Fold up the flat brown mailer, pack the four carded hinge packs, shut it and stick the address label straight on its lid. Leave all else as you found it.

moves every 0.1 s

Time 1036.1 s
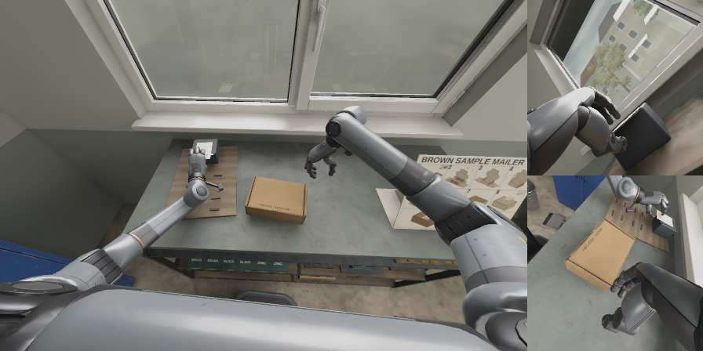C552 R556629355536592486410538522044t517517623i526577625m506577625r485577621e603582281 L429648390475556579506582443033t517478624i526429625m506429625r485429621e408608263 E505552

Lt501493498i500505499m500503499
L500500500t500498500i500502500m500502500
Lt500494499i500503500m500501500
Lt500488498i500505499m500503500
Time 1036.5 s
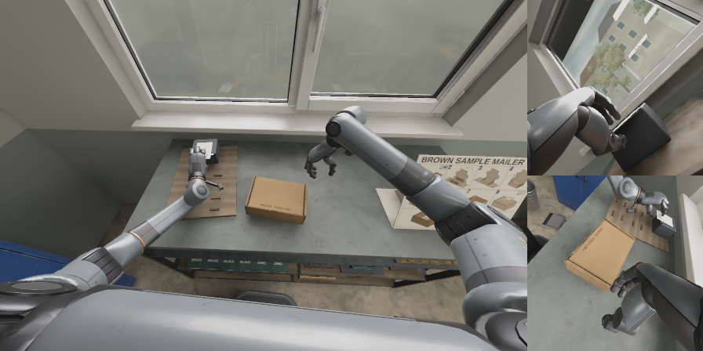C552 R556629355536592486410538522044t517517623i526577625m506577625r485577621e603582282 L429648390475557579506582443027t517475623i525432625m506431624r485430621e408608264 E505552

Lt499500500i500499500m500500501
Lt500502501i500499500m500500501
L501499500t500506501i500497501m500499500
hold
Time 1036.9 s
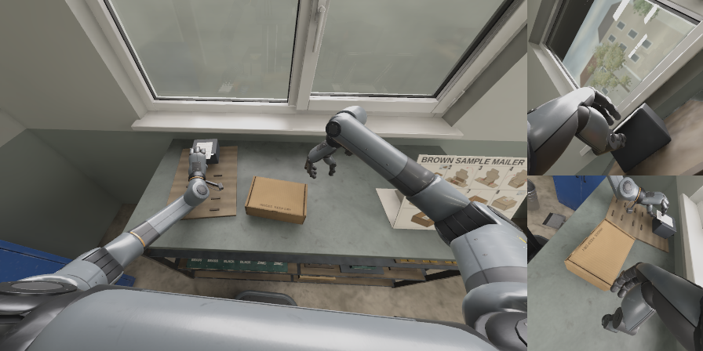C552 R556629355536592486410538522044t517517623i526577625m506577625r485577621e603582281 L429648390475557579506582443026t517474624i525432625m506431625r485430621e408608264 E505552

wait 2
Lt500495500i499506500m500505500r500505500
hold
Li499506499m500505500r500505500
Lt500496500i499506499m500505500r500505500
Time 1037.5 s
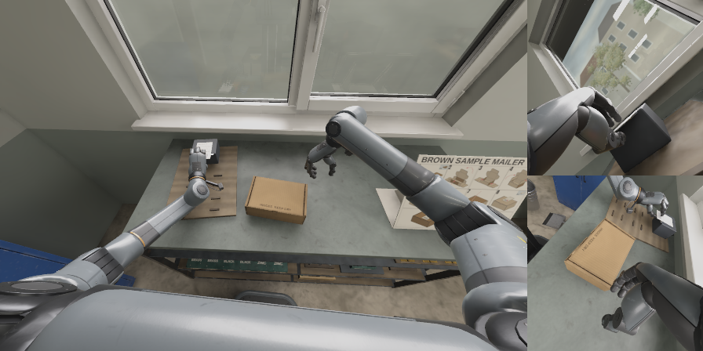C552 R556629355536592486410538522044t517517623i526577625m506577625r485577621e603582281 L429647390475557579506582443018t517471623i525437625m506436625r486435621e408608264 E505552

Li499506500m500505500r500505500
Lt500497500i500504500m500505500r500505500
Lt500497500i500504500m500505500r500506500
Lt500496500i500505500m500505500r500505500
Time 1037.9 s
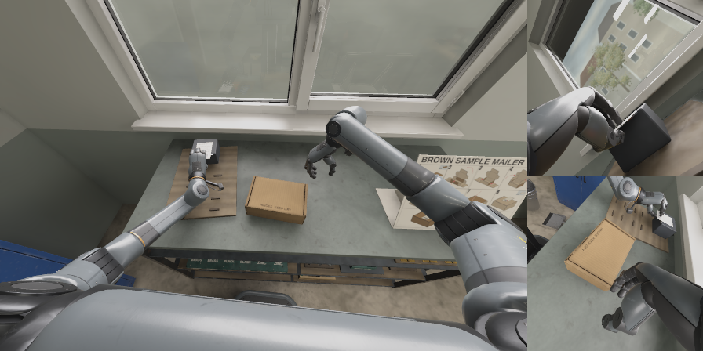C552 R556629355536592486410538522044t517517623i526577625m506577625r485577621e603582281 L429647390475557579506582443010t517468623i524442625m506441625r486440621e408608264 E505552

Lt500496500m500505500r500506500
Lt500496500i500505500m500505500r501506500
Lt500495500i500500499m500504500
Lt500498500i500501500m500501500
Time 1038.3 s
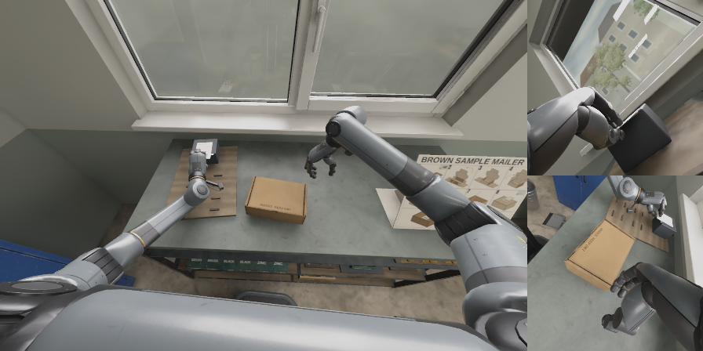C552 R556629355536592486410538522044t517517623i526577625m506577625r485577621e603582282 L429647390475557579506582443004t517466624i524445625m506446625r487448621e408608264 E505552

Lt501494498i500505498m500502498r500505500
Lt501493497i499506498
Lt501491497i499508498m500504498
Lr500502499
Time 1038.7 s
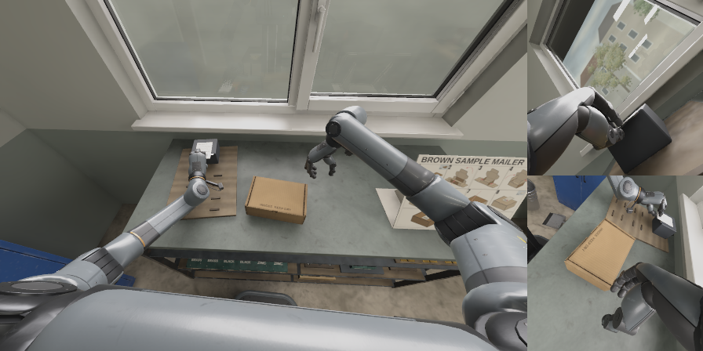C552 R556629355536592486410538522044t517517623i526577625m506577625r485577621e603582282 L429647390475556579506582443002t517464623i524446625m506446625r487452622e408608264 E505552

Lt501491498m500504499
Lt501490497i499507497r500502499
Lt501489497i499508497r500502499
L500502501t501488496m500504498
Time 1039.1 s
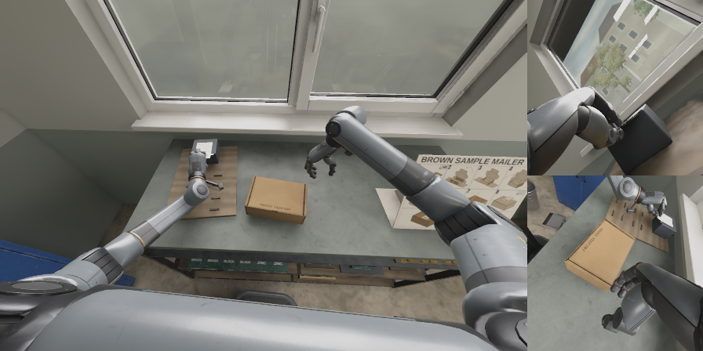C552 R556629355536592486410538522044t517517623i526577625m506577625r485577621e603582282 L429647390475556579506582443001t517464623i524447625m506447625r487452621e408608264 E505552

hold
hold
hold
L500495493
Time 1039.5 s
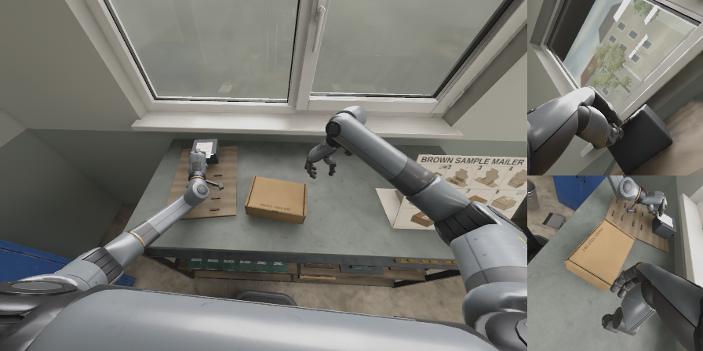C552 R556629355536592486410538522044t517517623i526577625m506577625r485577621e603582282 L429647390475556579506582443000t517463623i524447625m506447625r487452621e408608264 E505552

L501489484
L502485477t501491497i499509496r500503498
L502479475498499500500
L503475473495499499500t501494498i500506497m500502499r500501500e488497473
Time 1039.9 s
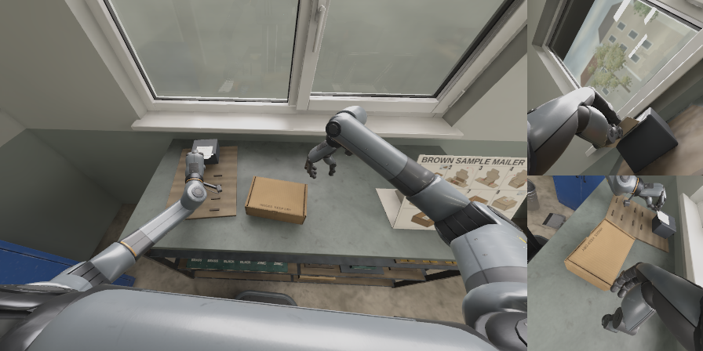C552 R556629355536592486410538522044t517517623i526577625m506577625r485577621e603582282 L430640382475558578506581442000t517461623i524449624m506448624r488454620e405608255 E505552

L503472471493500499500t501492498
L502469470492500500500i499506498m500503499
L504468468493500500500
L512469469495501500500
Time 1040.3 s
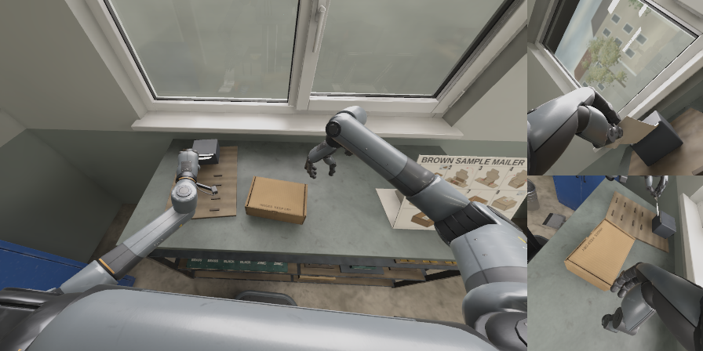C552 R556629355536592486410538522044t517517623i526577625m506577625r485577621e603582281 L431630371475566571507575434000t517461623i524448624m506448624r488454621e399605242 E505552

L523474472497502500500e493494488
R500500500 L540483479499505500500e502502499
L554492486499507500500e512511506
L561496489500508500500e519516511
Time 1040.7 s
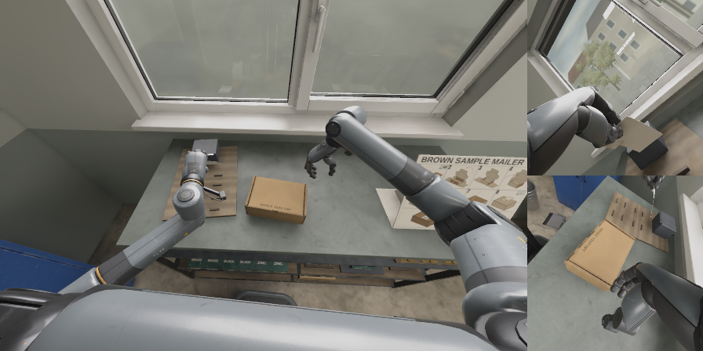C552 R556629355536592486410538522044t517517623i526577625m506577625r485577621e603582282 L447620360481569570502572430000t517461623i524449625m506448625r488454621e400606240 E505552

L563496488500508500500e521516513
L563496487500508500500e523516514
L562496487500508500500e525515515
L561497487500508500500e527514515
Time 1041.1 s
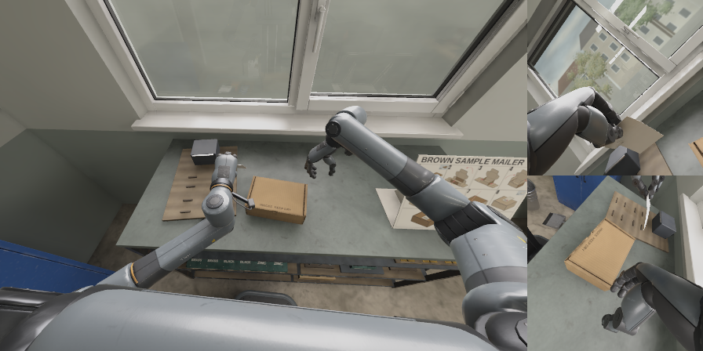C552 R556629355536592486410538522044t517517623i526577625m506577625r485577621e603582282 L471619355488569571495572430000t517461623i524449625m506448625r488454621e409613246 E505552

L559499488500508500500e529514514
L555501488500506500500e530513512
L551503487e531511510
L547506487500502500500
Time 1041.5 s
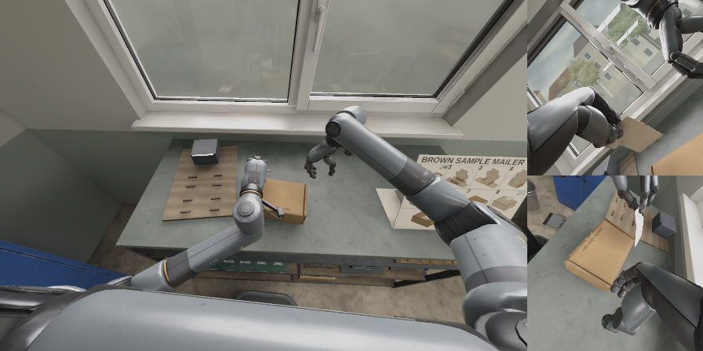C552 R556629355536592486410538522044t517517623i526577625m506577625r485577621e603582281 L499619350494569572489572431000t517461623i524449625m506448625r488454621e423618252 E505552

L544508487
L543509487
L540508488i499507497
L525505493
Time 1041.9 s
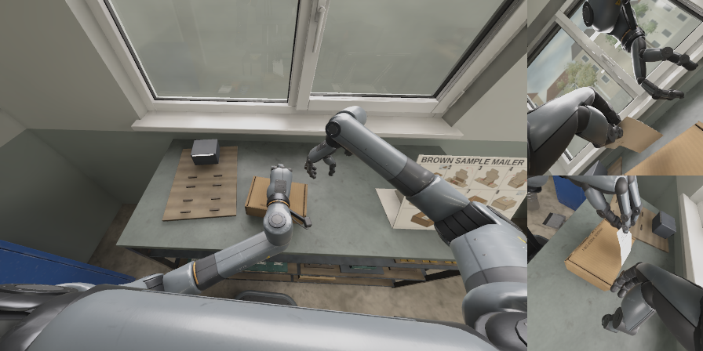C552 R556629355536592486410538522044t517517623i526577625m506577625r485577621e603582282 L517622345495569572488572431000t517461623i524449625m506448625r488454621e437621254 E505552

hold
L500500499
hold
hold
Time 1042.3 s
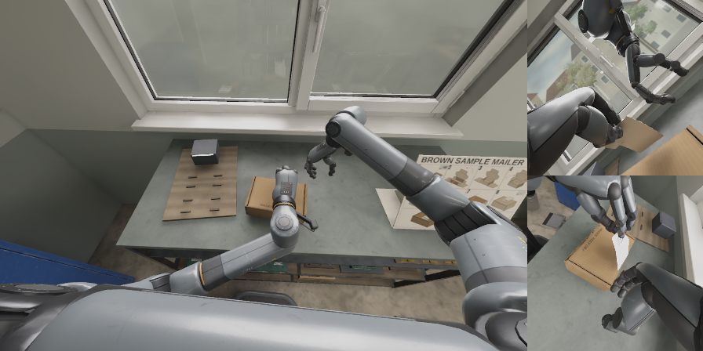C552 R556629355536592486410538522044t517517623i526577625m506577625r485577621e603582282 L520623344495569572488571431000t517461623i524449624m506448625r488454621e439622254 E505552

hold
L500504499500496500500
L500508497500493501500
L500511496500494501500
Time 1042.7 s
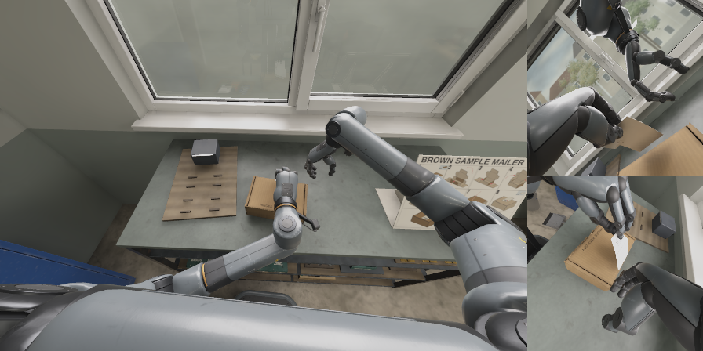C552 R556629355536592486410538522044t517517623i526577625m506577625r485577621e603582281 L519624343491569572491571430000t517461623i524449624m506448625r488454621e441622253 E505552

L499512495499498501500
L498514491497500501500
L497514487496500501500
L497515486495500501500
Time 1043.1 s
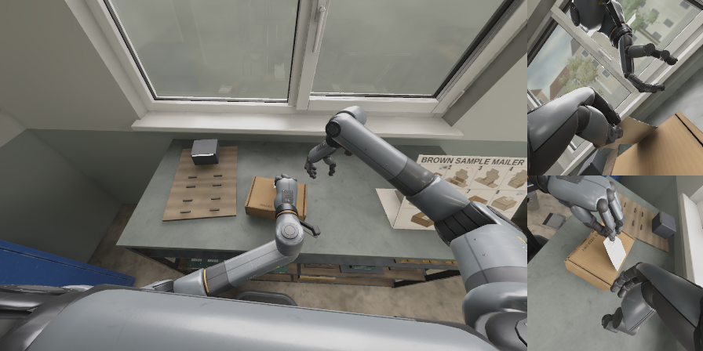C552 R556629355536592486410538522044t517517623i526577625m506577625r485577621e603582281 L519630340489571569492569428000t517461623i524449624m506448625r488454621e441622250 E505552

R497500499 L497517488494500501500e497501493
R484505496 L498518490494500501500e498501495
R469511492500501500500 L498519491494500501500
R461513490 L498519493495500501500
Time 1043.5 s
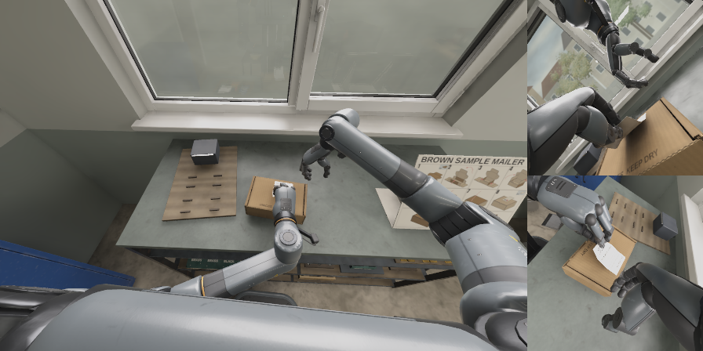C552 R549631353536592486410538522044t517517623i526577625m506577625r485577621e601584282 L518638335488577563491562422000t517461623i524449624m506448625r488454621e440623247 E505552

R461513490500501500500 L498519495495500501500
R465512491 L499512497
R469513492500501500500
R476513495 L500502501
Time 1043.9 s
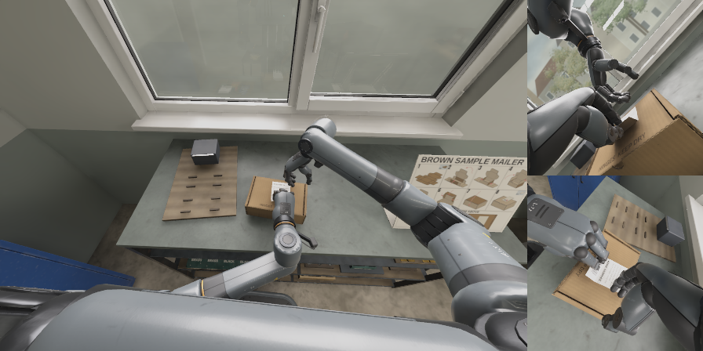C552 R534636349536592485411538523044t517517623i526577625m506577625r485577621e595588284 L518643333487579560490559420000t517461623i524448625m506448624r487453621e440623246 E505552

R482513498
R488512499 Li499508496m500502499r500502499
R491512500
R492512500
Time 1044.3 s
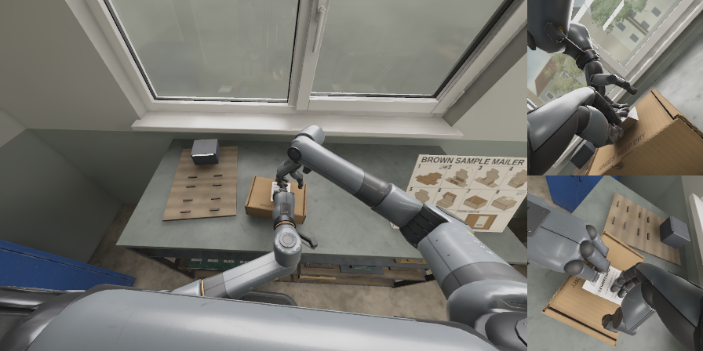C552 R528642348536592485411538524044t517517623i526577625m506577625r485577621e591591285 L518643333487579559490559420000t517461623i524449624m506448624r487453621e440623246 E505552

R492512500
R495507500
Ri500504500m500503501
Rm500505501
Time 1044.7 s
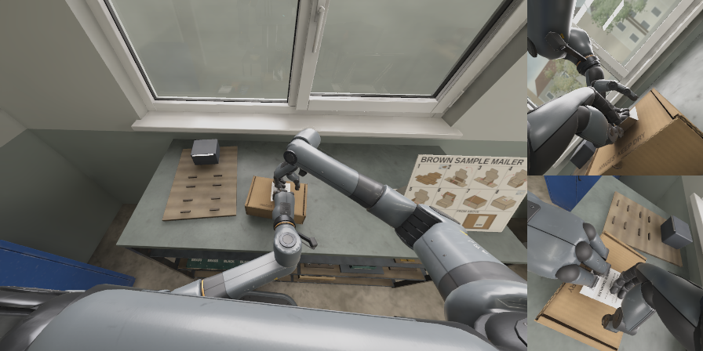C552 R526644349535592486411538524040t517517623i526572624m506573624r485576621e589592286 L518643334487579559490559420000t517461623i524449624m506448624r487453621e440623247 E505552

Ri501507500
Rm500506501r500503500 Lt500494498i500506498m500501500r500502499
R500504500499500500500i501508501m500507502 L500500501t500498499i500502499r500501500
Ri501508501m500508502 Lt500501500i500499500m500499500r500499500
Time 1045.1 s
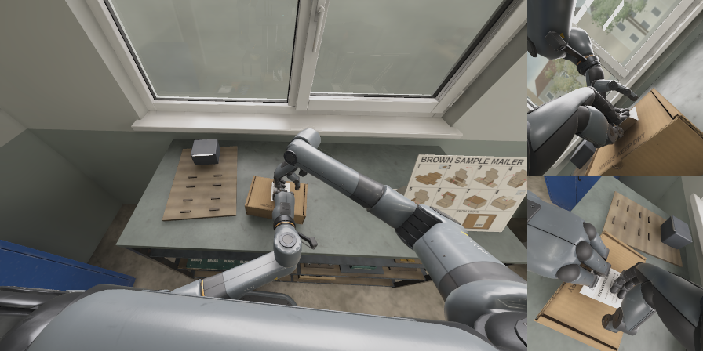C552 R526644349535593486411538524041t517517623i526574624m506574624r485576621e589592285 L518643334487579559490559420000t517462623i524448624m506448625r487453621e440623246 E505552

Ri501509501r500503501 L500499501t500501500r500498500
Ri501509501m500509502r500503501 Lt500502500i500498500m500497500r500497500
Ri501509501m500509502 L500498501t500502500i500497500m500497500r500497500
Ri501509501m500509502 Lt500506500i501493500m500492500r499493500
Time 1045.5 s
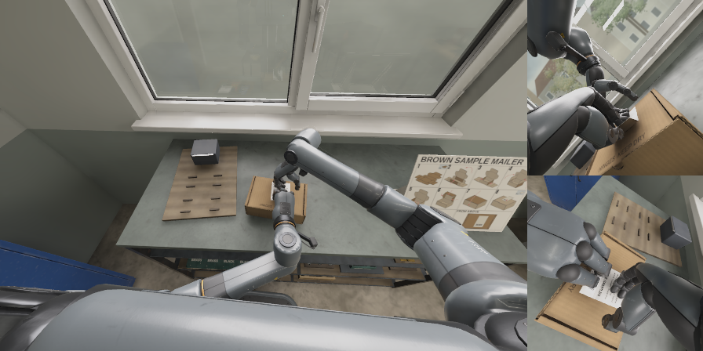C552 R526644349535593486410537524042t517517623i526575624m506575624r485577621e589592285 L518643334487579559490559420000t517464623i524447624m506447624r487451621e440623247 E505552

Ri501510501m500510502 Lt500513500i501487501m500488500r499486500
Lt500517499i501486501m500488500r498481501
Ri501510501m500510502 L499499500t500516499m500490501r499487500
Ri501510501m500510502 Lt500512499i501494500m500494500r499491500
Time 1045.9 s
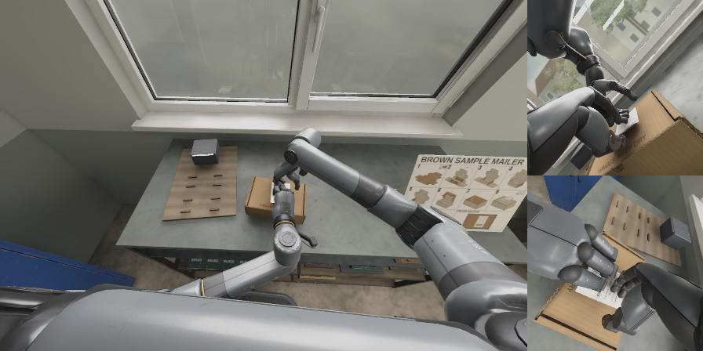C552 R525643349535593486410537524043t517517623i526576625m506576624r485578621e589592285 L517643334487579560490559420029t518478623i525432625m506433624r486433622e440623246 E505552

Rr500501500
Rr500499500
hold
Lt499500500
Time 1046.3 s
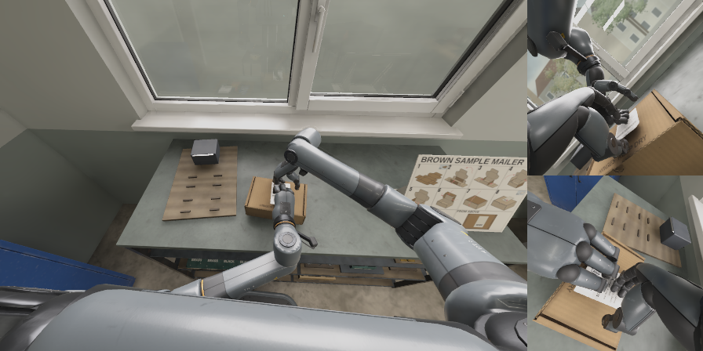C552 R525643349534593486410537524044t517517623i526577625m506577624r485578621e589592286 L518642334487579560490559420039t517485623i526430625m506430624r485430621e440623247 E505552

Lt499493501
Lt500492501
Lt500493501
hold
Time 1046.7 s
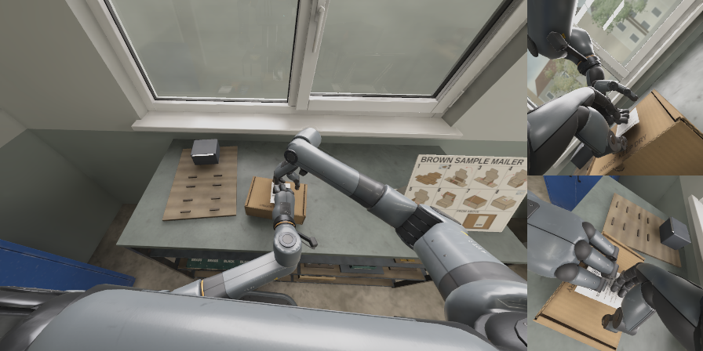C552 R525643349534593486410537524045t517516623i526577625m506578625r485578621e589592286 L517642333487579560490559420032t517478624i526430625m506430624r485430621e440623246 E505552

L499501497
L498500491
Rm500507502 L496500485
L496499482
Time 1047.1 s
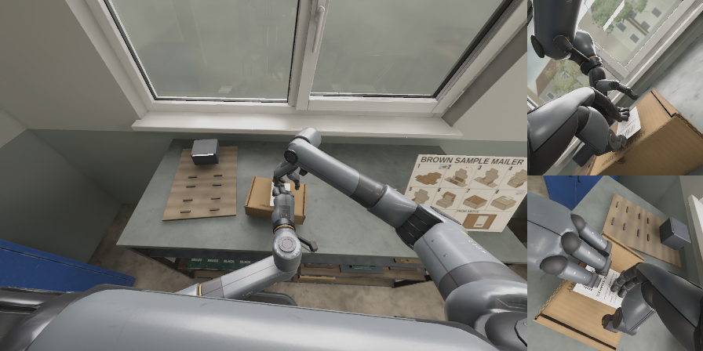C552 R525643349534593486410537524045t517516623i526577625m506578625r485578621e589592286 L517642329487579560490559420030t517476624i526430625m506430624r485430621e439623244 E505552

R503502499 L496493486
R506497498i501508500 L498485493498500500500
R511495497 L500484502491503500500
R516494496i500499500m500502500 L501487508484508500500e503500503
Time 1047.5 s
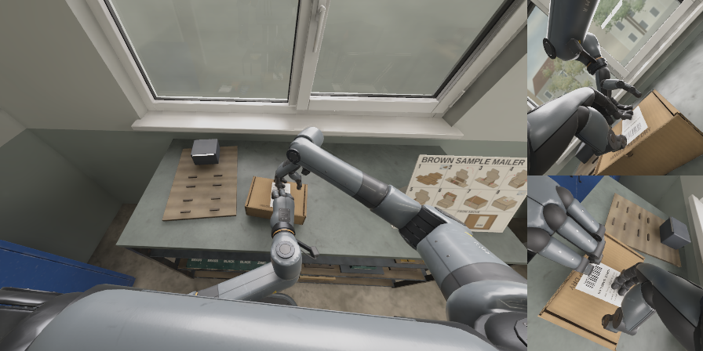C552 R528642348535593485410538524051t517516623i527585625m506584626r485578621e592591284 L516637325488583555489554417030t517476624i526430625m506430624r485430621e439623240 E505552

R519495496i499493500m500497499 L501492510479511499500e500499515
R519497496m500494498 L501497511476512498500e499498526
R519498496i499494499m500494498 L502499512474513498500e503497529
R519499496m500496499 L502500513474513499500e502494537
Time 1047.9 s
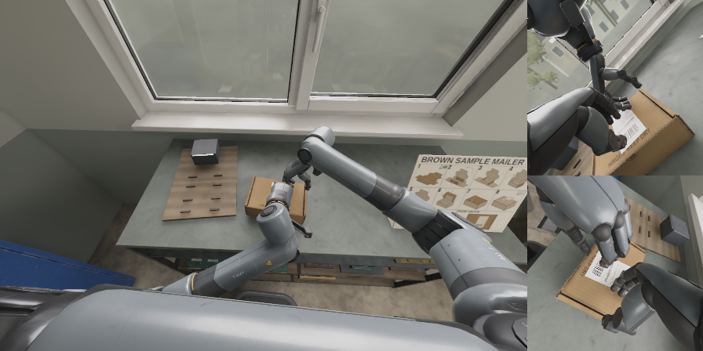C552 R536640346535592485411538524046t517516623i526578625m506579625r485578621e597590281 L517636329498597525474524406030t517476624i526430625m506430624r485430621e438622249 E505552

R519499496i500499500 L503500514475513499500e504493539
R517501496 L504502517476512498500e504490541
R514505496 L506507527482508498500e504487543
R509510497 L507511539490505499500e507486540
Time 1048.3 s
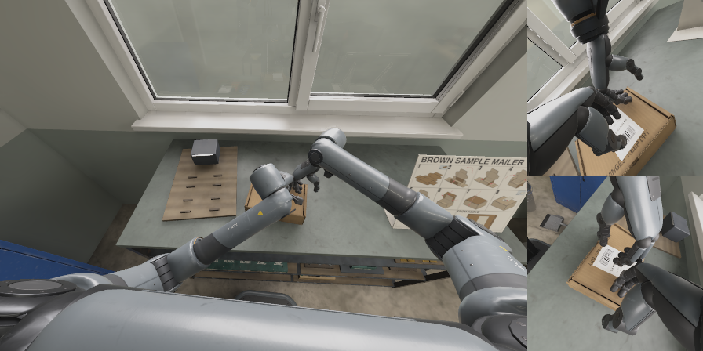C552 R542641345535592485411538524044t517516623i526577625m506577624r485578621e601590277 L519637334502600495459496409030t517476624i526430625m506430624r485430621e439618267 E505552

R504511498 L507515538495502499500
R502509499 L506517529e505490520
L503517516e499494511
L500516506
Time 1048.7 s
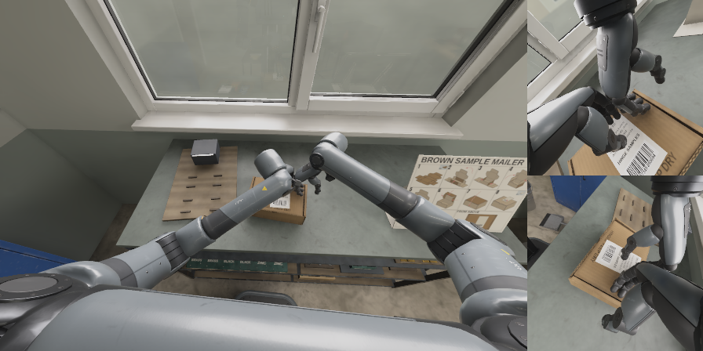C552 R544644344535593486410537524043t517516623i526576625m506576624r485577621e602590276 L521644348503599488456490411030t517476624i526430625m506430624r485430621e442614277 E505552

R501504499 L499511493
Ri500502500 L497505483
Rm500502501r500500499 L495504476
L495504475m500499501
